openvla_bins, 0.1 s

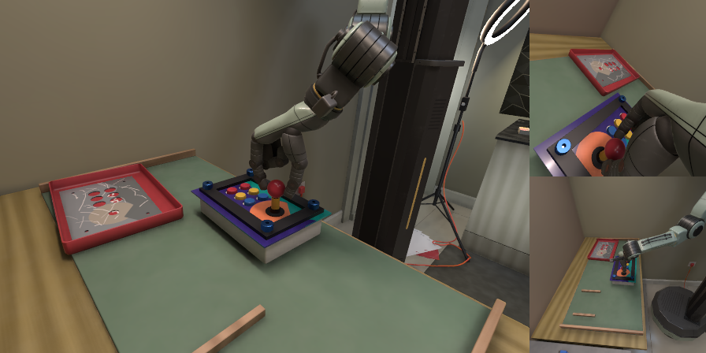R 22 16 556, -2 91 41, -83 -24 50, 22, tips 20 28 149, 20 84 151, 8 54 76, -13 51 68. Base. Camera 1166, 3 -91 -41

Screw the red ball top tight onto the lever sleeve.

128 128 128 129 100 116 61 128 128 128 128 128 128 128 129 129 128 128 129 128 128 128
